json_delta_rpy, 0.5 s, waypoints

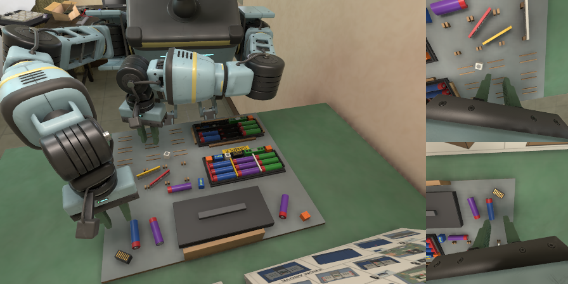R 656 -180 96, 0 0 -100, 30 -95 0, 28. L 400 -131 71, 0 0 -100, -32 -95 0, 26. Base. Camera 901 -27 546, -70 12 -71, 14 99 3

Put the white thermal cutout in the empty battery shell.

{"right": {"position": {"x": -0.4, "y": -0.6, "z": 0.5}}, "left": {"position": {"x": -0.8, "y": -0.8, "z": 0.3}}, "base": {"forward": 22.0, "left": 42.9, "turn_left": 0.0}}
